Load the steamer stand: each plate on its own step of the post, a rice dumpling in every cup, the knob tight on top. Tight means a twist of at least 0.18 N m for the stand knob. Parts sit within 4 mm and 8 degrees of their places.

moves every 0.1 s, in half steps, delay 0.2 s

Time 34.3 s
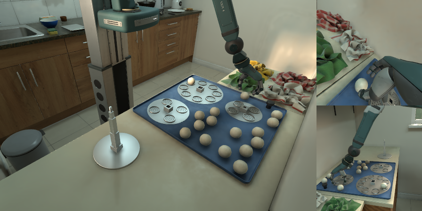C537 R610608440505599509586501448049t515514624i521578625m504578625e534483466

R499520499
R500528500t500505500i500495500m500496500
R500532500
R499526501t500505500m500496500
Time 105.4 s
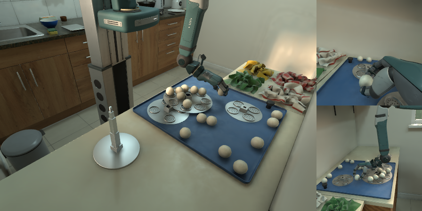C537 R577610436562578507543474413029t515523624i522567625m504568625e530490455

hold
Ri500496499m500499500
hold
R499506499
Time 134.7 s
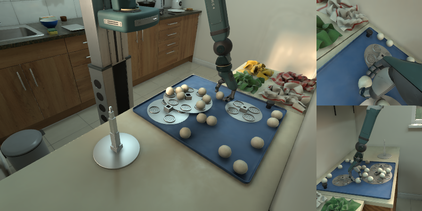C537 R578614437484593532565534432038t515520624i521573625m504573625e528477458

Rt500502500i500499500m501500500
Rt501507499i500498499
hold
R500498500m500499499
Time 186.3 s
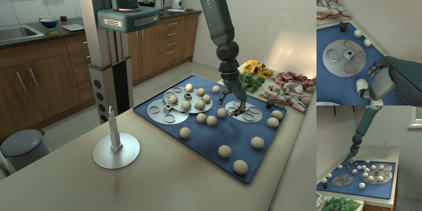C537 R573607401478596516574527439049t515515625i521579625m504579625e519480445

R504500502497468511500
R503500500498474510500
R501500501498480507500
R501498501498488504500
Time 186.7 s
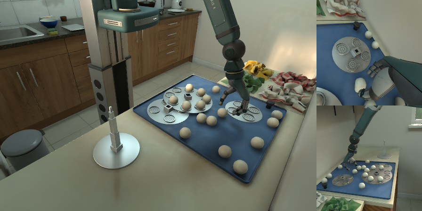C537 R573607401466594507584533456049t515515625i521579625m504579625e521482445

hold
hold
hold
R496514501
R491528503t501507500i500495500m500495500
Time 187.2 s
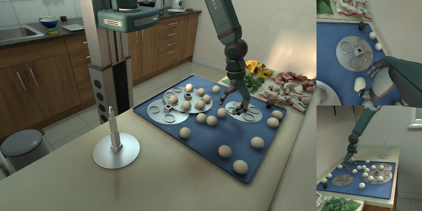C537 R573607401464593505585535461049t515515625i521579625m504579625e521482445

R490532504
R490528504t500507500i500495500m500495500
R493518504t500505500i500495500m500495500
Rt500500499i500495500m500495500
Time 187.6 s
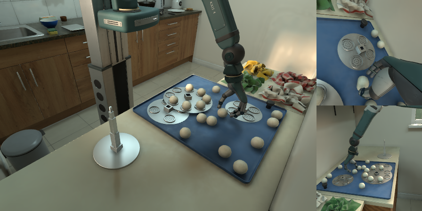C537 R572612402464593505585535460040t515520625i521574625m504575625e521485444

Rt500499500i501500500m500495500
Rt500501500i500499500m499500500
Rt501506500i500498500
Rt501507499m500501500
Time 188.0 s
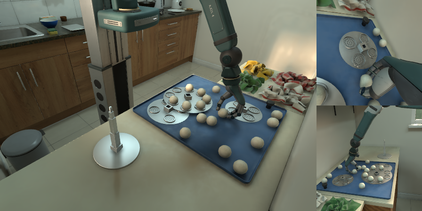C537 R571614402464593505585535460037t515519624i521572625m504570625e521486444

R500498500i500497499m500499499
R500484500
R501466499i500496499
R501444499496496498500
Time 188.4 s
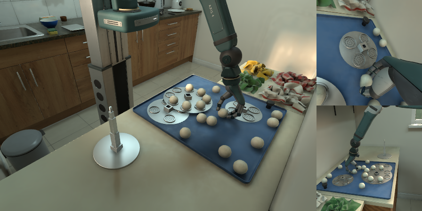C537 R571613402464593505585535460035t515522624i521572625m504571625e521485445

R499434499493488498500m500499500
R499452499490480498500
R496480498485474498500
R490496501482472495500
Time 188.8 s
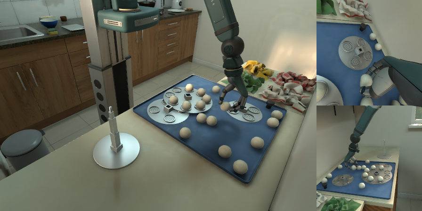C537 R571601402466594499588532465034t515522624i521571625m504571625e519475447

R486498505479472495500
R475500512478474493500
R465500518476478492500
R454502527474480489500
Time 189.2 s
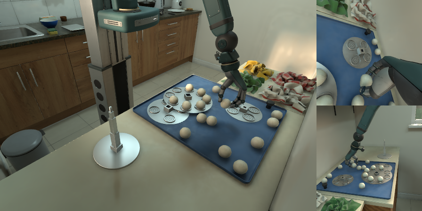C537 R569600402471593479595525480034t515522624i521571625m504571625e517470448

R444502533472482488500
R429502544472484488500
R419502553472488488500
R413502559474490486500
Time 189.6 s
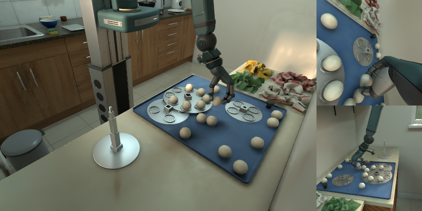C537 R558600408484589456599513490033t515522624i521571625m504570625e515465450

R410504562475492488500
R408504563476494489500
R410504564479496489500
R411506566481496491500
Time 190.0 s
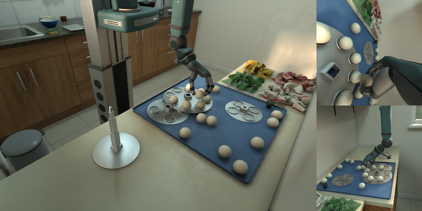C537 R540600421496579439600502496033t515522624i521571625m504570625e516468448

R415510565482498489500t499503500
R429520555486498491500
R445530543489498494500
R468538524
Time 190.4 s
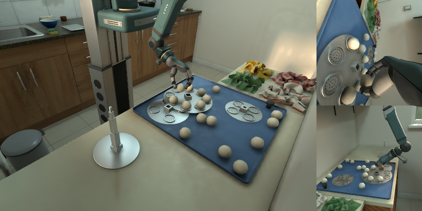C537 R522601435504570429600494499033t515522624i521571625m504570625e520486443

R487536509496500498500
R496522501
hold
hold
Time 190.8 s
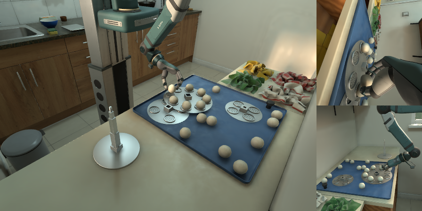C537 R516608440506566425600491500033t514522624i521571625m504570625e522500441

hold
R500508500497500500500
R499514501494498500500t501504499m500499500
R499516501494498500500
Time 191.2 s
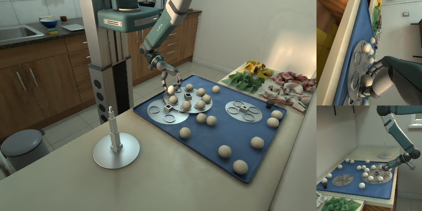C537 R516609439506566425600491500033t514522624i521571625m504570625e522501441

R499516501494498500500t501503500
R499512501496498501500t500501500i500499500
Rt500499500i500501500m500501500
R500502500t500497500i500504500m500504500
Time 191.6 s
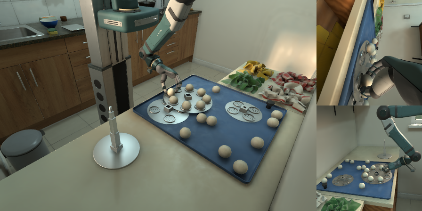C537 R516612440507563422600491503033t515522625i521571625m504570625e522507441

Rt500495500i500506500m500506500
Rt500489500i500511500m500510500
Rt500491500i500508500
Rt501494500m500506500
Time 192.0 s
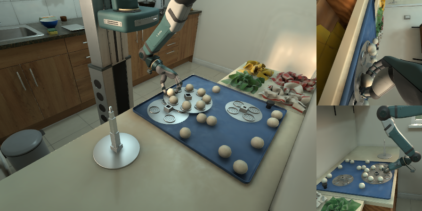C537 R516612440507563422600492503044t514517625i521577625m504576625e522507441

hold
R500496500t501500500
R500484500
R501470499
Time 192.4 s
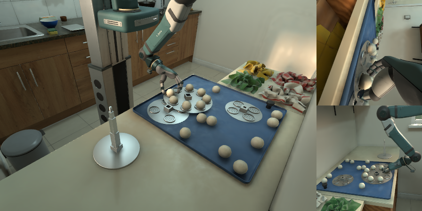C537 R516612440507563422600492503055t515511625i521582625m504582625e522507441

R513458496503500500500
R531456493508498500500t500501500
R561472490515496502500t500505500i500497500m500499500
R587488491523494504500t500503500m500497500
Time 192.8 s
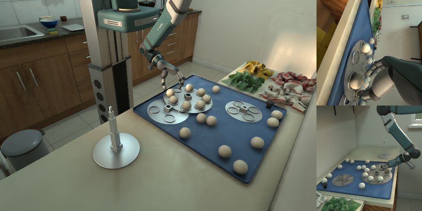C537 R519604439508565424600492503055t515512625i521582625m504582625e522494443

R602494495525494504500t500504500m500499500
R606496503527494505500t500501500m500498500
R606496511528496507500t500504500i500498500
R605494517530500505500t500499500i500499500
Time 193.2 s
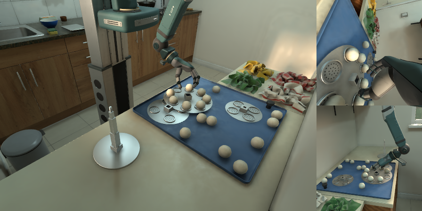C537 R540603438508578437600494506049t515515625i521579625m504580625e524475453

R601496524532504505500t500499500
R595496532534508504500
R585496536534512504500
R572498537531514504500
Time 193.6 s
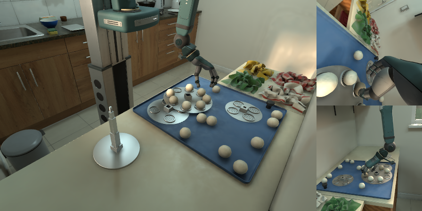C537 R561602443504590457600497502048t515515625i521578625m504579625e525466464

R559506540528514501500
R549514542524514500500
R535520535514508501500
R520522525506500500500
